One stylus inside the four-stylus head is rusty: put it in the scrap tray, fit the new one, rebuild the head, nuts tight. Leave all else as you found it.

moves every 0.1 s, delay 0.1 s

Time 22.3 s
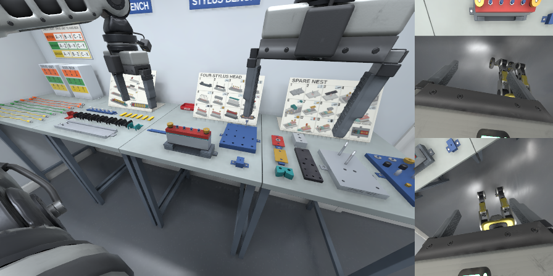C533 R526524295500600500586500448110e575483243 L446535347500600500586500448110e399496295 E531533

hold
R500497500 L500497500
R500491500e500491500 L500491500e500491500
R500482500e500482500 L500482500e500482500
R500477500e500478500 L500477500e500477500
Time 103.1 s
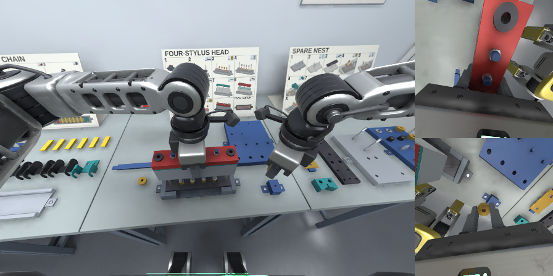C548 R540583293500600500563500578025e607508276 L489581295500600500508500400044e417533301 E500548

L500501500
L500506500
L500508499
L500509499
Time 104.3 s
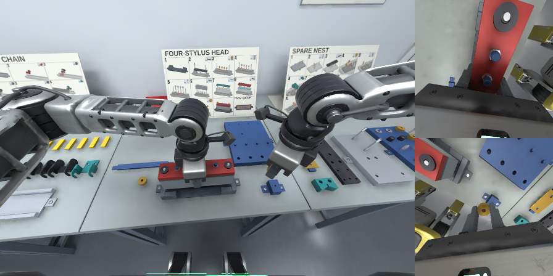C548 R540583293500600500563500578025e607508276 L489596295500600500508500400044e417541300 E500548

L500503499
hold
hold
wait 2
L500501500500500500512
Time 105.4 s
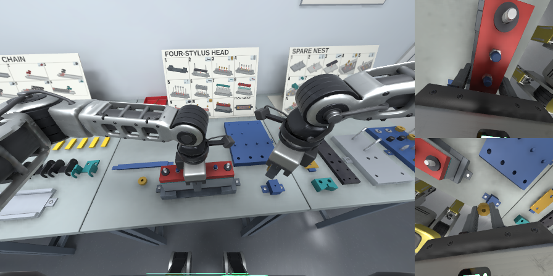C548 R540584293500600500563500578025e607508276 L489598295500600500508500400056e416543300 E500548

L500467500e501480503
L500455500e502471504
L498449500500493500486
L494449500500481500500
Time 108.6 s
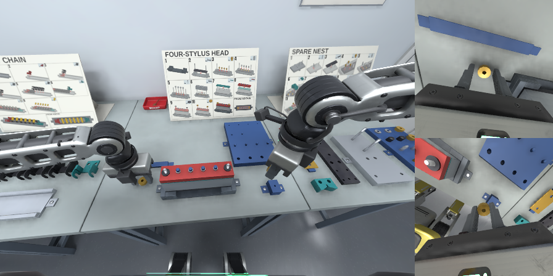C548 R540584293500600500563500578025e607508277 L442611298500600500600500509040e378543268 E500548

L500500500500500500473
hold
R499499500 L500498500
R495493501 L500489500500498500500
R489486501 L500478500500496500500
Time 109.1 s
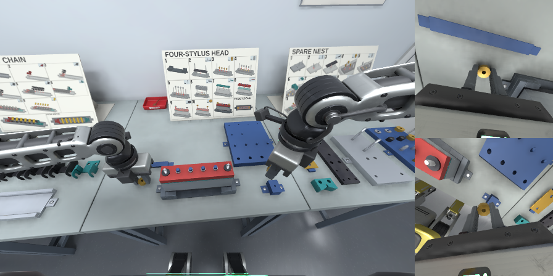C548 R539584293500600500563500578025e607508277 L442610298500600500600500509027e378543268 E500548

R486483501 L500469500500491500500
R485483502 L500464500500486500500
R484483503500499500500 L500463500500484500500
R482484502 L500463500499484500500e500483503
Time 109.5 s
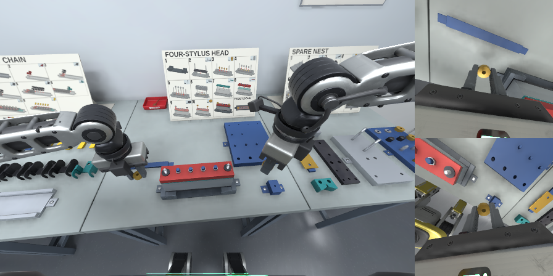C548 R534577294500600500563500578025e602504279 L442598298500600500598500522027e377539268 E500548

R481487502500498500500 L500463500499483500500
R480489503500497500500 L500463500500483500500
R478492503500496500500 L502466500500484500500
R477495503500496500500e479492512 L505471499500484500500
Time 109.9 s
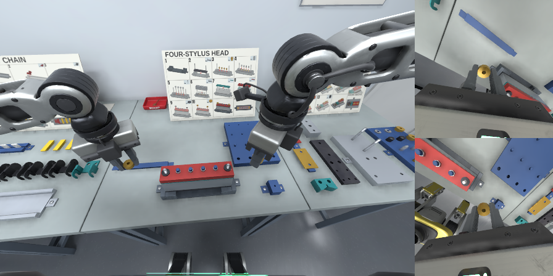C548 R526571295500600500560499580025e595500284 L442582298500600500589500546027e376532269 E500548

R477497503500495501500e478493511 L510478498500484500500
R477498503500495501500e479496511 L513484498500485500500
R479500503500495500500e479498511 L516490498500485500500
R481500502500495500500 L518494497500485500500
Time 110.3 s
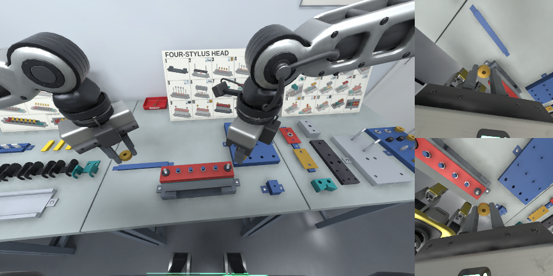C548 R516570296500600500555500584025e585497289 L446571297500600500575500566027e379529273 E500548

R488500501 L520497496500486500500
L521499496500487500500
L522500496500487500500
L522500496500486500500
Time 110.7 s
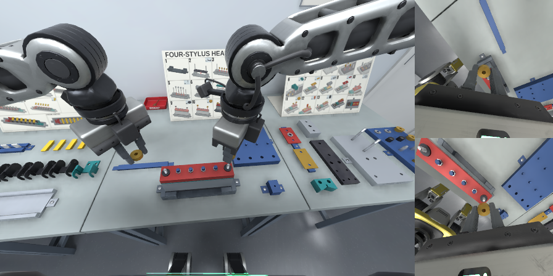C548 R510570297500600500551500586025e580497292 L455570296500600500559500580027e385527281 E500548

L521500496500486499500
L520500496500487499500
L518500497500488500500
L515500498500491500500
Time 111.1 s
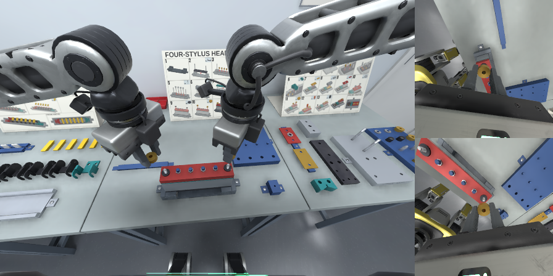C548 R510570297500600500551500586025e580497292 L464570294500600500542500591027e393527288 E500548

L509500499500495499500
hold
L500500499500500500500
hold
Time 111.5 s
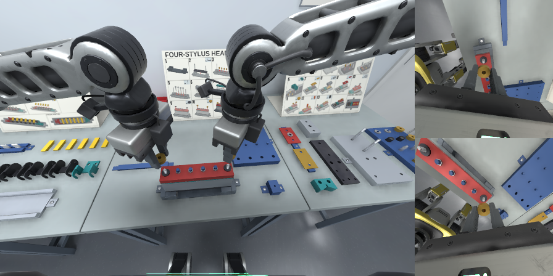C548 R510570297500600500551500586025e580497292 L468570293500600500533500594027e397526291 E500548

hold
hold
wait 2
R500504500500497500500 L499510500
R500507500500493500500 L499519500
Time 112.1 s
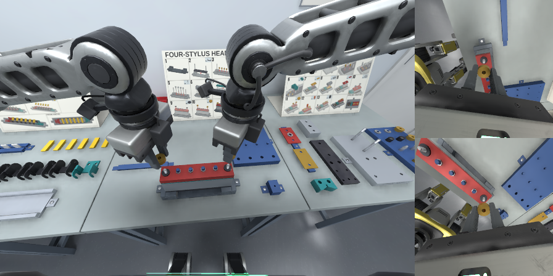C548 R510570297500600500551500586025e580497292 L468570293500600500533500594027e397526291 E500548

R500509500500492500500 L500521500
R500510500500492500500 L500518500
R501511499500492500500 L500514500
R500511499500492500500 L500509500
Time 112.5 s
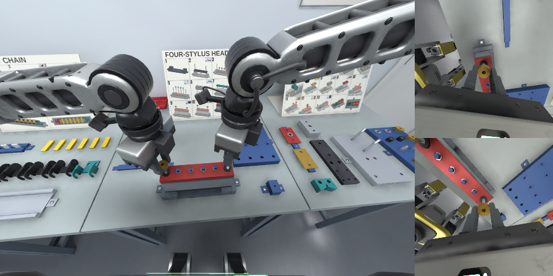C548 R510574297500600500541500591025e580500293 L468578293500600500533500594027e396531291 E500548

R500511500500494500500 L500508500
R500512500 L500507500
R500510500 L500504500
R500508500
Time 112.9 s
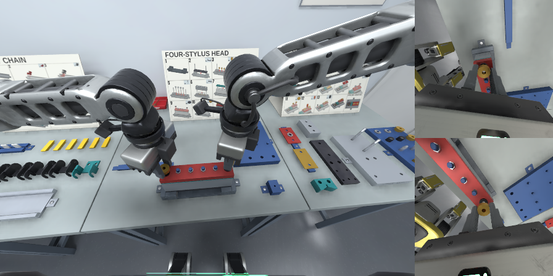C548 R511579297500600500533500594025e579503295 L468582293500600500533500594027e396533290 E500548

R500507500
R500507500500504500500 L499501500500503500500
R500504500500523500500e497496499 L499501500500523500500
R500501500500544500500e496491498 L499501500500544501500e500498500
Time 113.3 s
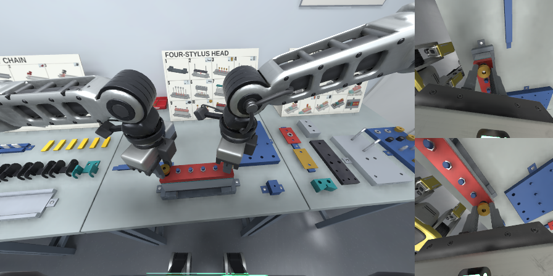C548 R510582297500600500536500593025e579505296 L468582293500600500535500594027e396533290 E500548

R500501500500553500500 L499501500500553500500
R500501500500555500500e497492498 L499501500500555500500
R500501500500555500500 L499501500500556501500
R501501500500556500500e496490497 L499501500500556501500
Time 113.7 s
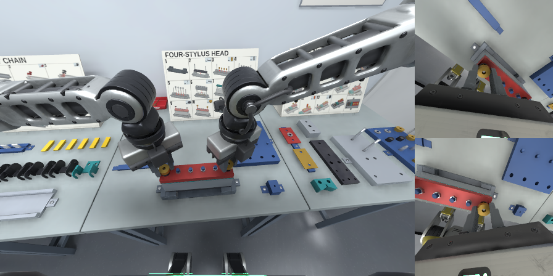C548 R510582297500600500589500546025e577501295 L468582293500600500589500546027e396533290 E500548

R501501500500556500500 L499501500500556500500
R501501500500555500500 L499501500500555500500
R501501500500555500500e495489496 L499501500500555501500e500498500
R501501500500555500500 L499501500500555501500
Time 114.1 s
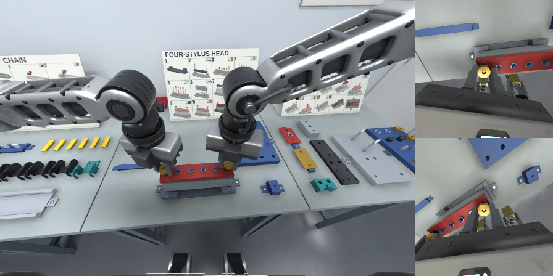C548 R510582297500600500594500465025e576497294 L468582293501600500594499465027e396533290 E500548

R501501500500556500500 L499501500500555501500
R501501500500556500500e493487495 L499501500500556501500
R501501500500555500500 L499501500500556501500
R501501500500555500500 L499501500500555500500
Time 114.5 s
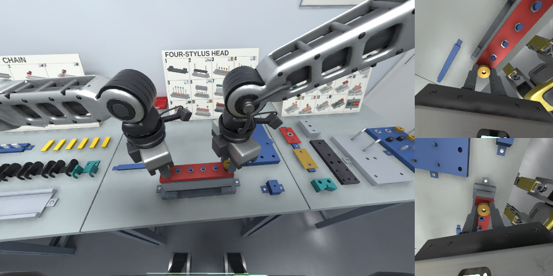C548 R510582297500600500537500407025e573492292 L468582293500600500537500407027e396533290 E500548

R501501500500556500500e491486493 L499501500500555500500e499498500
R501501500500556500500 L499501500501555500500
R501501500500555500500 L499501500501555500500
R501501500500555500500e486484492 L499501500500555501500
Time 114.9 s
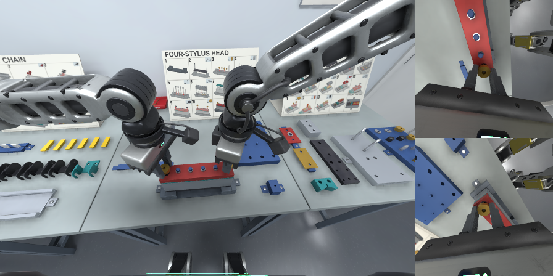C548 R510582297500600500455500410025e569486289 L468582293500600500456500410027e396532290 E500548

R501501499500555499500 L499501500500556501500
R501501499500555499500 L499501501500556500500
R501501499500555500500 L499501501500555500500
R501501499500555500500 L499501501500555500500e501499500
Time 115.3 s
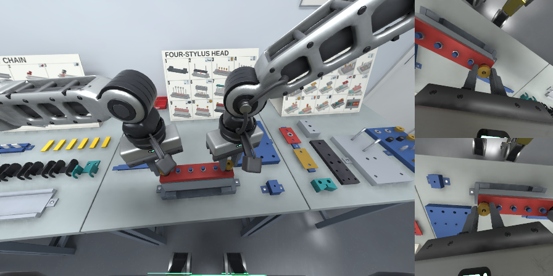C548 R510582297500600500404500473025e563480285 L468582293500600499404500473027e396533290 E500548

R501501499500556499500 L499501501500555500500
R501501499499556500500 L499501501500555500500
R501501499499555500500 L499501500500555500500e500497500
R501501499500551499500e475488486 L499501500500552500500
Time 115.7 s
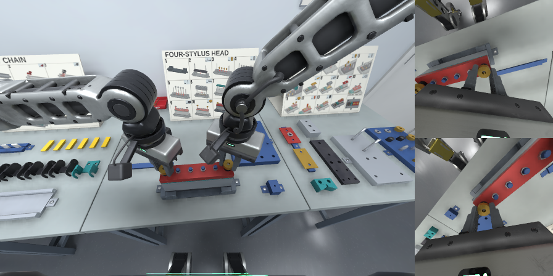C548 R510582297499600500415499553025e555473280 L468582293500600499415500553027e396533291 E500548

R500501499500532499500 L499501500500532500500
R500501500500512500500 L499501500500511500500
R500501500500502500500 L499501500500502500500
hold
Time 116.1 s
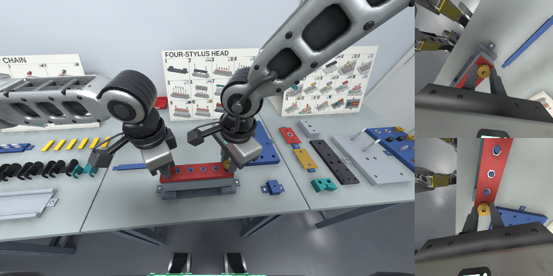C548 R510582297500600501451499587025e549470276 L468582293500600500450500587027e396531290 E500548

hold
R500501500500499500510 L499501500500499500510
R500501500500499500508 L499501500500499500507
R500501500
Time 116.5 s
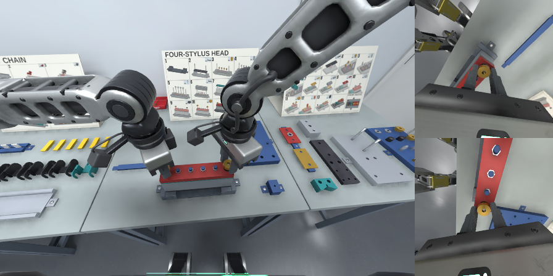C548 R510583297500600500451499587035e549470276 L468582293500600500451500587027e396531290 E500548

hold
R500500500500496500500 L501500500500496501500
R500500500500477500500 L501500501500477501500
R500500500500456500500 L500500501500456500500
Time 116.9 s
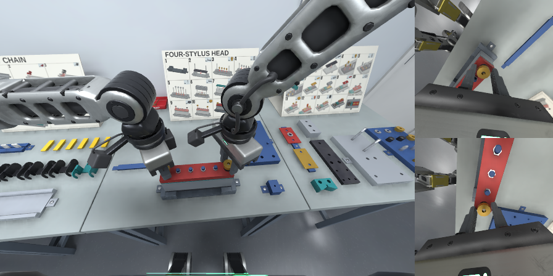C548 R511583297500600500449500586033e549470277 L468583293500600500449500586034e396531290 E500548

R500500500500447500500 L500500500500447499500
R500500500500445499500 L500500499500445500500
R500500500500445499500 L500500500500445500500
R500500500500445500500 L500500500500445500500
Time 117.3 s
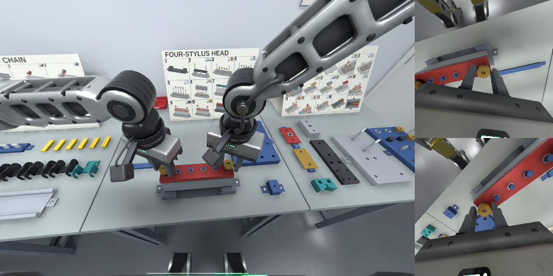C548 R511583297500600500404500529033e558475282 L468583293500600500404500529034e396532290 E500548

R500500500500445500500 L500500500500444500500
R500500500500445500500 L500500500500445500500
R500500500500445500500e513514508 L500500500500445500500e501498501
R500500500500445500500 L500501500500445500500
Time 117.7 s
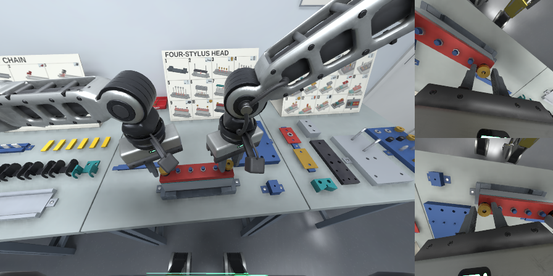C548 R511583297500600500414500448033e566482287 L468583293500600500414500449034e396533290 E500548

R500500500500445500500 L500500500500445500500
R500501500499445500500 L500500500500445500500
R500501500500445500500e508513506 L500500500500445500500
R500500500500445500500 L500500500500444500500
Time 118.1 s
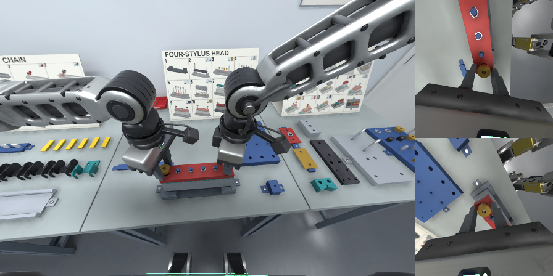C548 R511583297500600500481500402033e571489291 L468582293500600500480500402034e396533290 E500548

R500499500500445500500 L500500500500444500500e499498500
R500500500500445500500 L500500500499445500500
R500501500500445499500 L500500500500445500500
R500501500500445499500e504512503 L500501500500445500500
